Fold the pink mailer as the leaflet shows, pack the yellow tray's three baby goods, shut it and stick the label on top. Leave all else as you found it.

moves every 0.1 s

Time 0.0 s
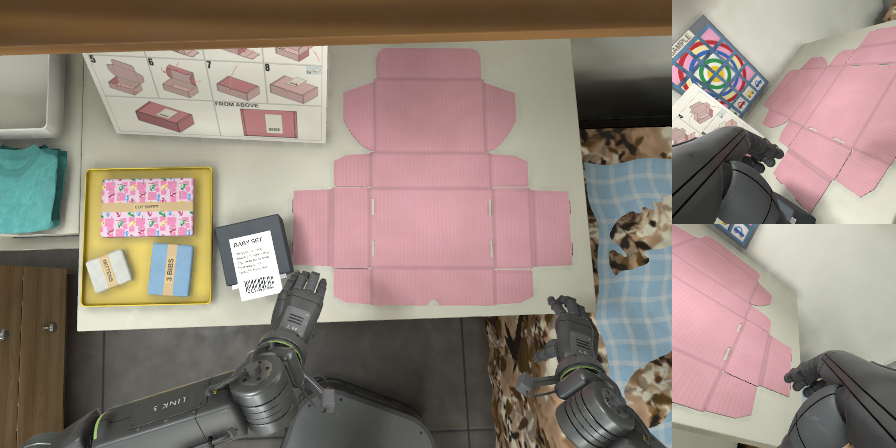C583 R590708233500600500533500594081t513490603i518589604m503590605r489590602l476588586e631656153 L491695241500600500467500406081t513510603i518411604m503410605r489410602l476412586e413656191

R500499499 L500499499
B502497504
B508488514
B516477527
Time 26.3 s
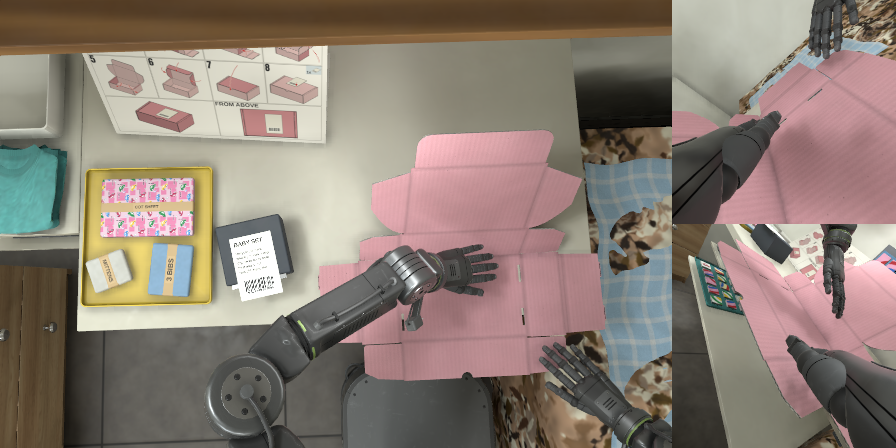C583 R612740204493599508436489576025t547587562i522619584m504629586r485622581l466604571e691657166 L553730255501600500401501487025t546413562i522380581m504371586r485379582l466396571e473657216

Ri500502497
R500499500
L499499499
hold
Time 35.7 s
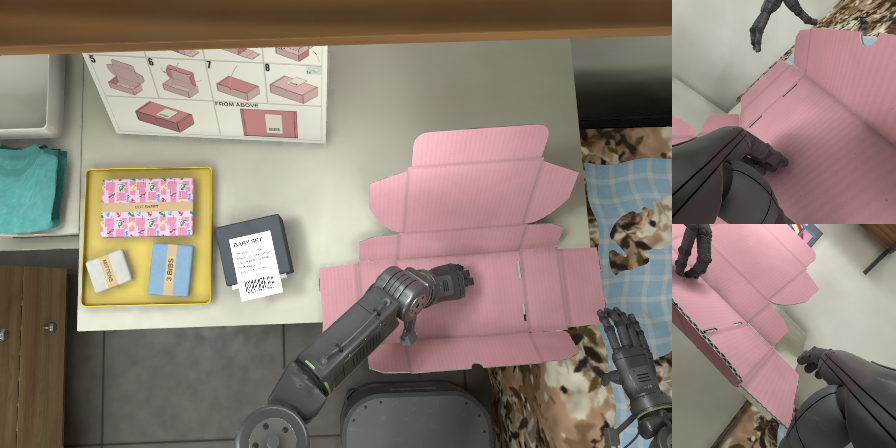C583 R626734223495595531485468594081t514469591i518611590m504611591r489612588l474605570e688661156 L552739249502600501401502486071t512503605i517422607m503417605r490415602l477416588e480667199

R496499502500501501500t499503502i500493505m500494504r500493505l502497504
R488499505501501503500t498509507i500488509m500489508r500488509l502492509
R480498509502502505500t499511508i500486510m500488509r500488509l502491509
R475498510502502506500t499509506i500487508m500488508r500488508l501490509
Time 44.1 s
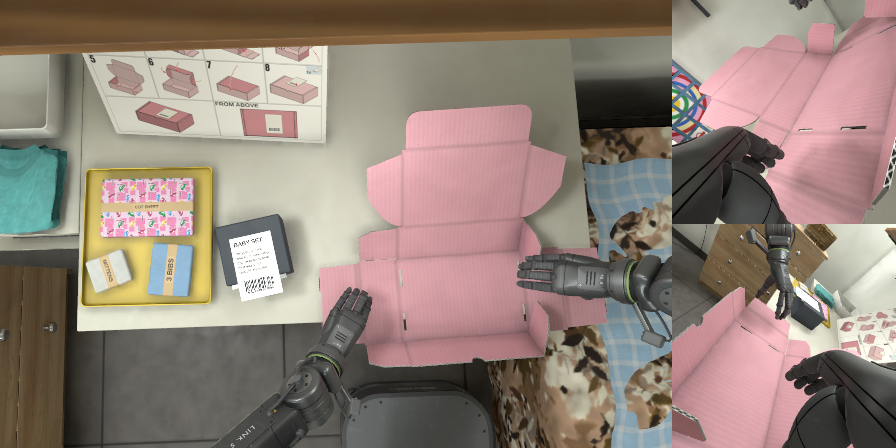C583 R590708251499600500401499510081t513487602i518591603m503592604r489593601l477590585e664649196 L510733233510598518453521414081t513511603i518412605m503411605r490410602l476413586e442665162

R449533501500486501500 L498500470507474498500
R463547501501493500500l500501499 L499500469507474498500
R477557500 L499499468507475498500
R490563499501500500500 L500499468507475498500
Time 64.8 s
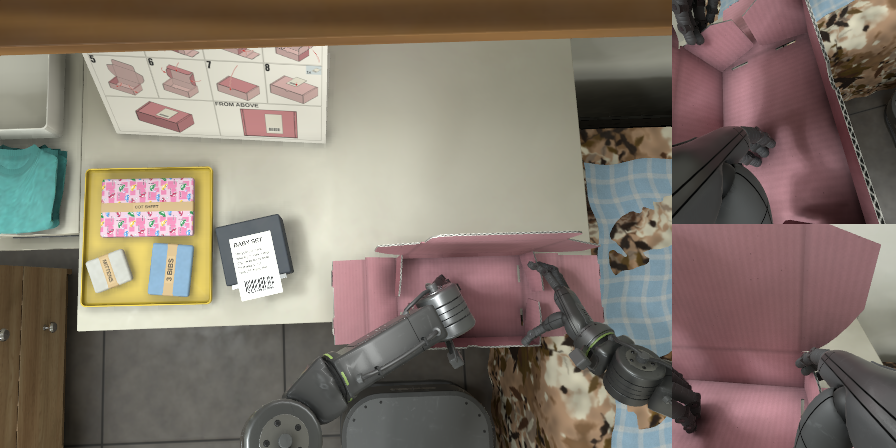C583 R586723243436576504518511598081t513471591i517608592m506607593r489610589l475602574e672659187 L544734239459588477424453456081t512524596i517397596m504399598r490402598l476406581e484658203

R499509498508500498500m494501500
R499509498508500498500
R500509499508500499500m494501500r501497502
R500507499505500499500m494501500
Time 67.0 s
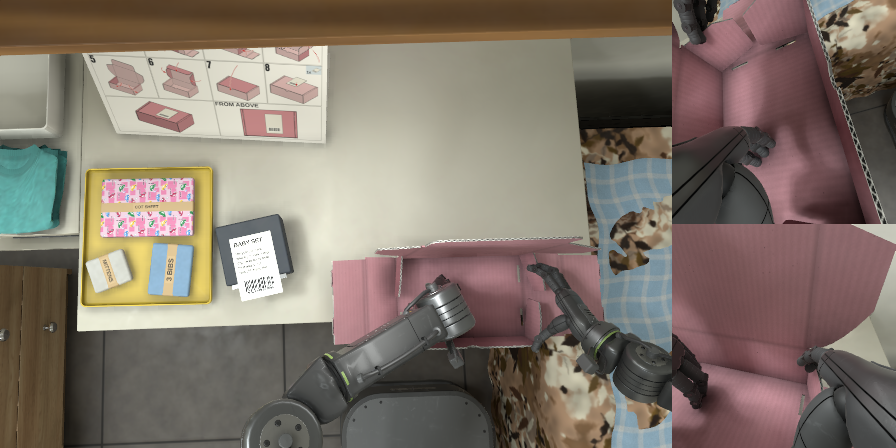C583 R588724241438579495505510599081t513469589i517610590m504612590r489613586l474604571e673655186 L544734239459588477424452456081t513524596i517397596m504399598r490402598l476406581e484658203

Rm491501499r505492505
R500503499499500500500r505492505
R501505498502499501500r506491505
R501507496505499501500r506491505
R501507496506499502500m490501499r506491505
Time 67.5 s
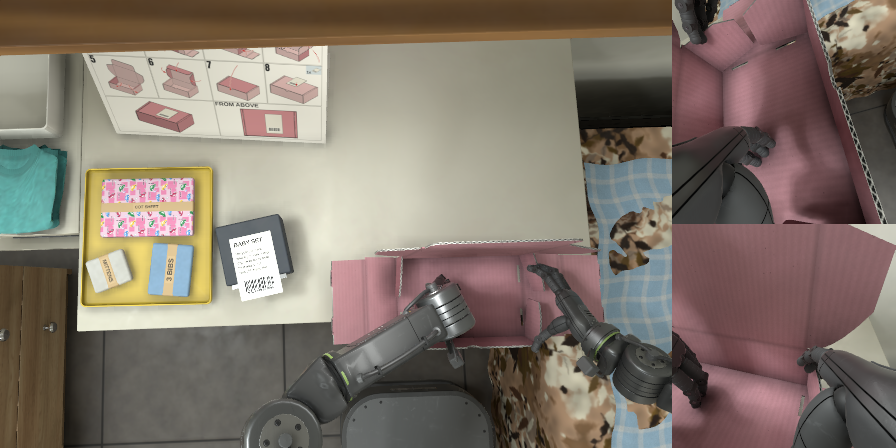C583 R589725241438578497503506600081t513469589i517610590m504611591r489612587l474604571e674657185 L544734239459588477424453456081t513524596i517397596m504399598r490402598l476406581e484658203

R500507497506499502500r506492505
R500507498506500502500
R500506498505501501500r506492505
R498505500503504501500e498511498
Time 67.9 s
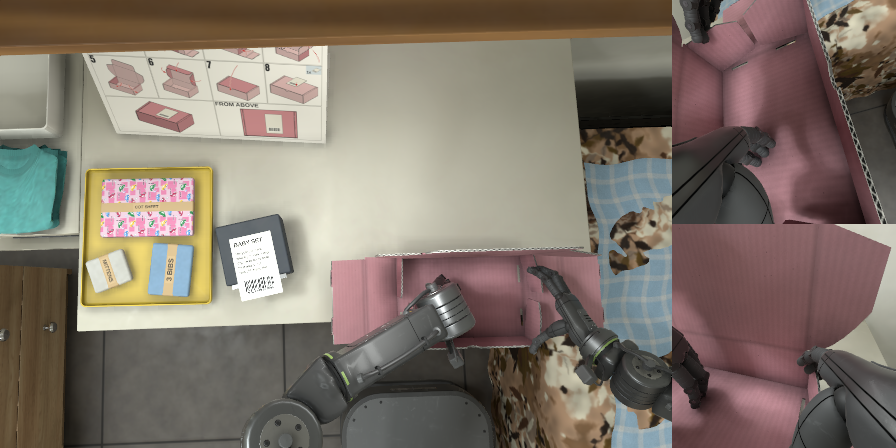C583 R589726241437577502502499600081t516468589i517610590m503610591r489611588l474605571e675662181 L544734239459588477424452456081t513524596i517397596m504399598r490402598l476406581e484658203

R496504503502507500500t495501500e495510502
R493504505501510500500e493512504
R493504505501510500500t493501501m490503497e492513504
R495504504501508500500r506493504 Lt501502498i500498498m500495497r500491493l499492493
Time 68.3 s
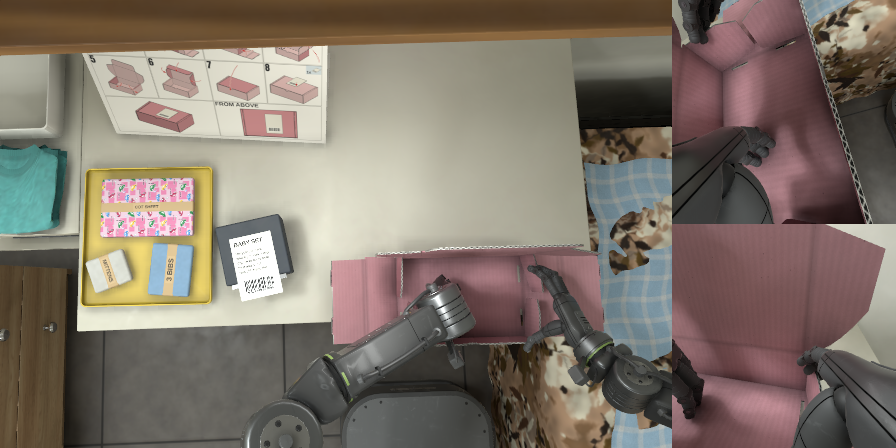C583 R587726242437577510511497599081t516468588i517610590m504609592r489610588l474605571e674665182 L544734239459588477424453456081t512524596i517397596m503399598r490402598l476406581e484658203

Rt494501501m490504496r506494504
Rt493501501m490505496
R499505501500501500500t493502501
Rm490505496
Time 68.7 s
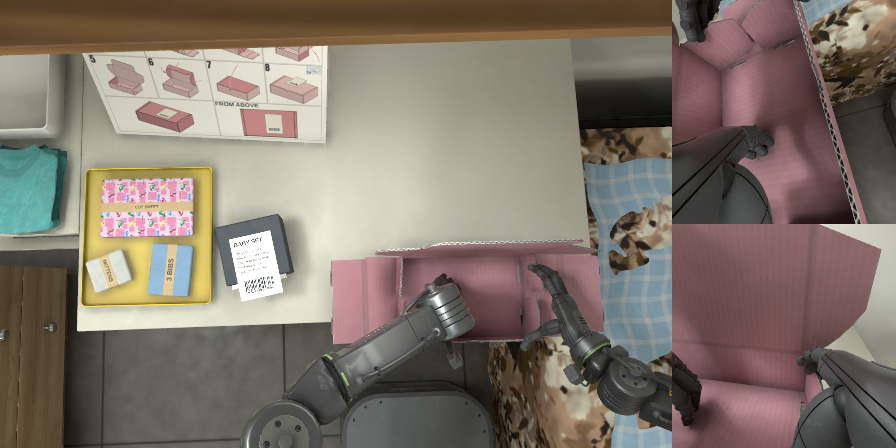C583 R587726242437577511514497599081t514468588i517610590m503609592r489611588l474605571e673666182 L543734239459588476424452456081t513526594i517395594m504398596r490394591l475398574e484658203

Rt493502501r507493504
Lt500498501
Rm490505496 L500500500
Rt493502502m490506495 L499492500t500501500i500499500m500495499r500499499l500499499
L499482499t500504497i500496497m500493496r500497498l499498497
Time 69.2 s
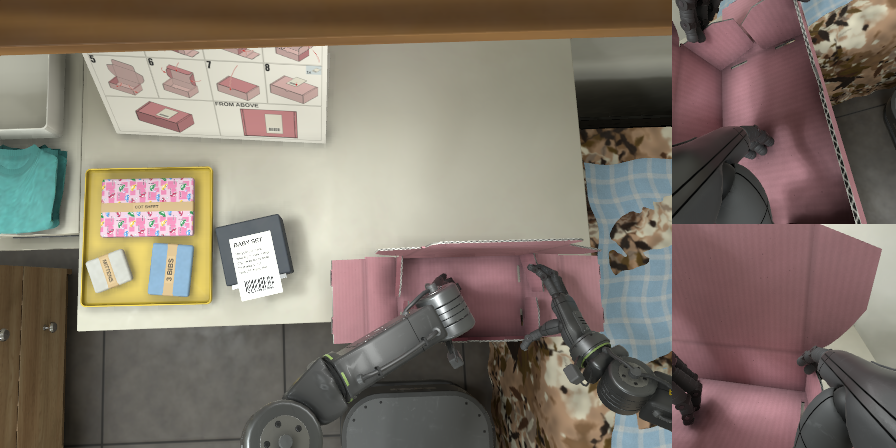C583 R587726242437577511514497599081t514468588i517610590m504610591r489611588l474605571e673665183 L543733239458588476424452456081t513525594i517395594m504395595r490393591l475398574e484658203

L499475499t500505496i500495496m500494496r500496497l499497496
L497473499500501499500t500504496
Rt492502501 L479475498502504495500t500503497r500498498
Rr508493504 L459478497504507490500
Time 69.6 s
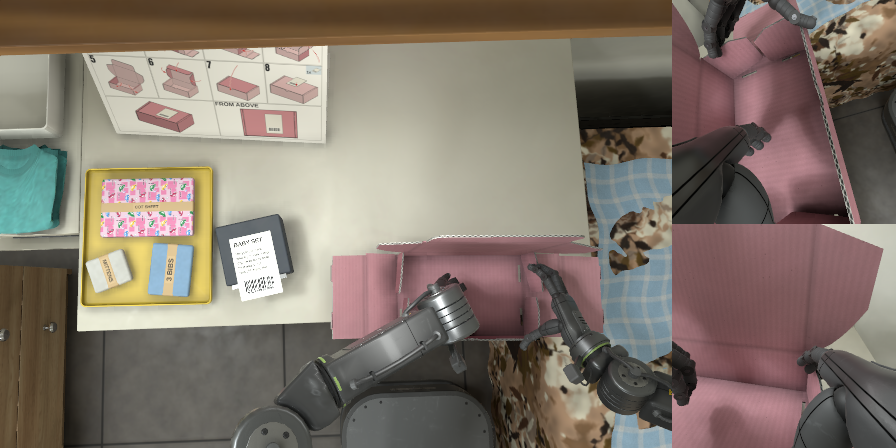C583 R587726242437577511515497599081t514469589i517610590m504611591r489611588l474605571e673665183 L543725239459588477423453457081t513530590i517390590m503390591r490390588l475397572e480654202

L444480496505509486500
L440481496505510484500
Rt491502501 L440482497506510484500e445497455
L441483497506510484500e452496454
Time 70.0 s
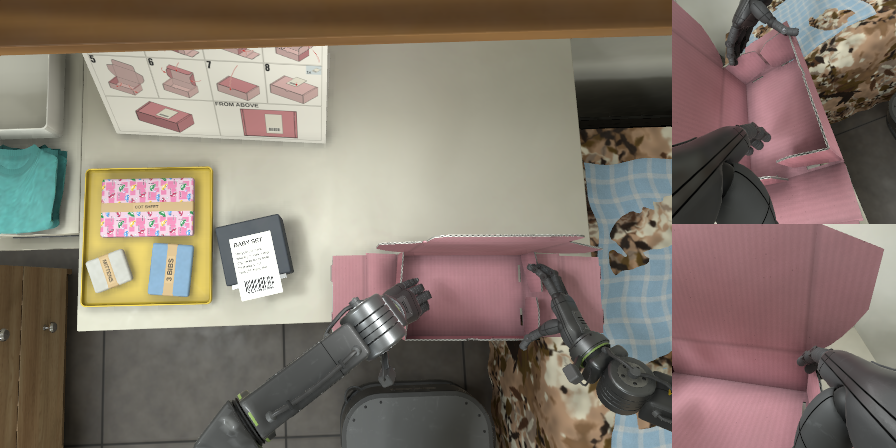C583 R586726242437577511515497599081t513469589i517610590m504611591r489611588l474605571e673665183 L522717237475596489411472465081t513532589i517390590m503389591r490389588l475396572e458652188

L442483497505510484500
L442483498505510484500
Rm489505496r508492504 L442487498505509485500
L441495498505508487500
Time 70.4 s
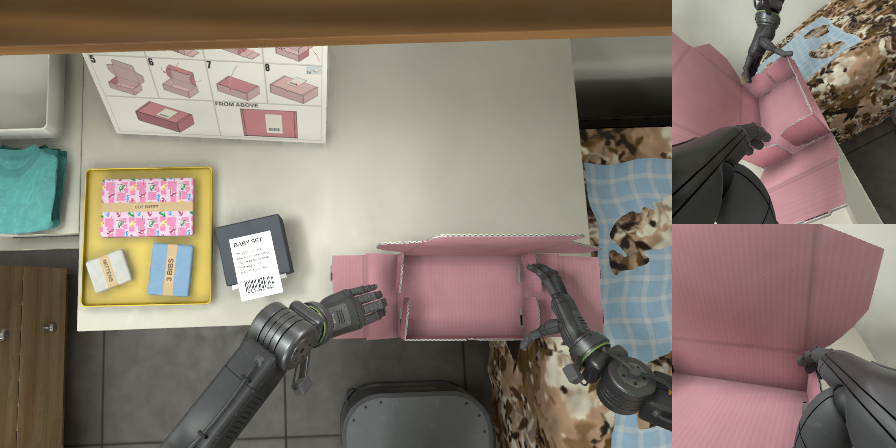C583 R586726242437577511515498599081t513469589i517610590m503611591r489611587l474605571e673665183 L501712236493600497404493475081t513532589i517390590m503389591r490389588l475396571e445652172

L442506497504505490500
L443516497502503493500
L446525497501501495500
L453531497501501495500e499509494
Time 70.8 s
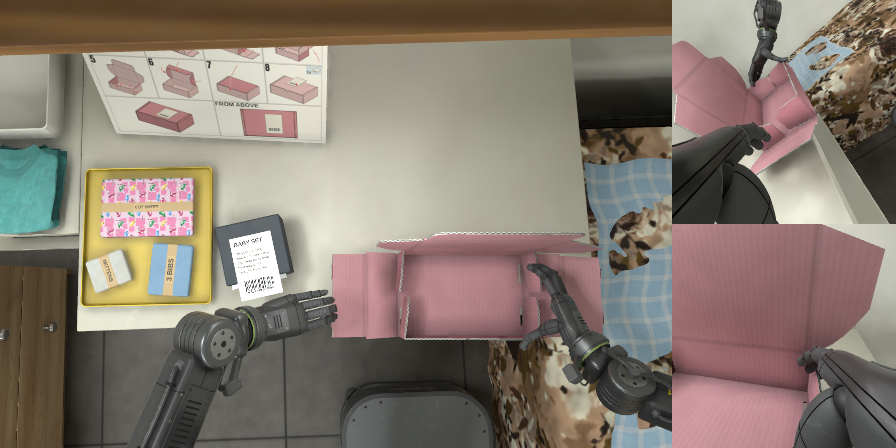C583 R586726242437577511515497599081t513469589i517610590m503611591r489611587l474605571e673665183 L484715235504600501402504479081t513532589i517390590m503389591r490389588l474396571e441655163

Rt491502501m490504496 L476540497501500494500e503513501
L501546499502500494500
Rm490503496 L525546500501500495500
L538537501501500497500
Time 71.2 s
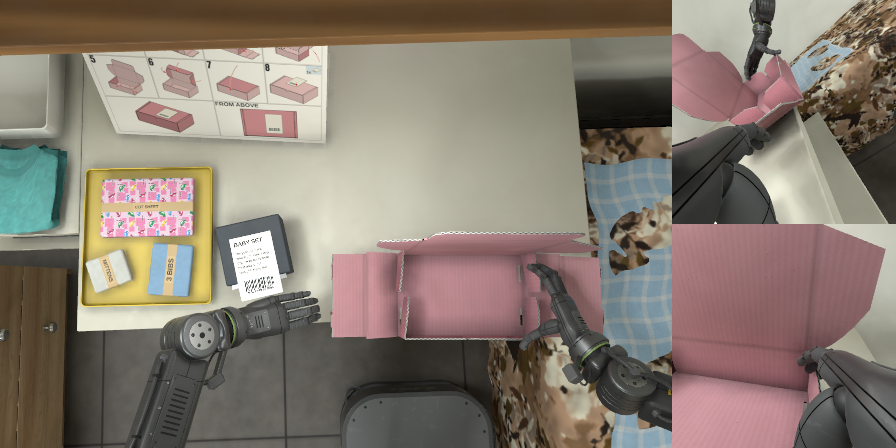C583 R586726242437577511515498599081t513469589i517610590m503611591r489611587l474605571e673665183 L478731235513599503403513479081t513532589i517390590m503389591r490389588l474396571e443661165

L536511500500500501500
L527486500500500503500
Rr508492505 L515478500500500503500
hold
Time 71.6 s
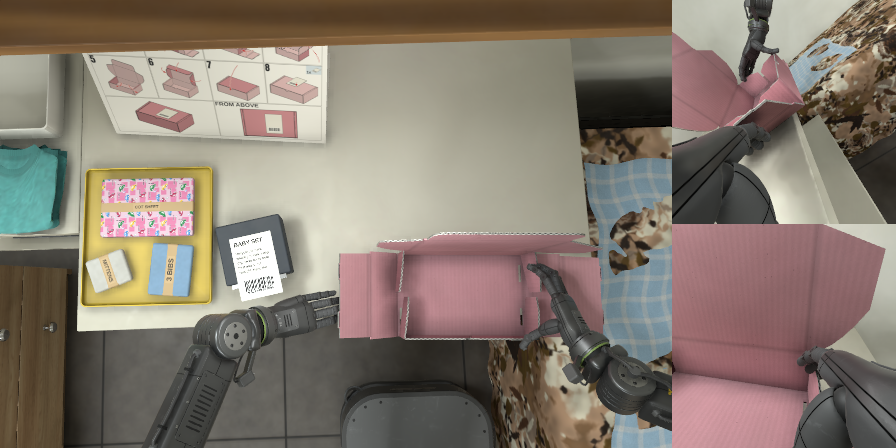C583 R586726242437577511515498599081t513469589i517610590m503611590r489611587l474605571e673665183 L488731235511599503403511479081t513532589i517390590m503389591r490389588l474396571e444661166

hold
hold
L509490505500502500500t500497503i500503503m500503503r500503502l501503504
Rt492502500m489504497 L517481509500503501500t500492507i500508507m500509507r500508507l502508508
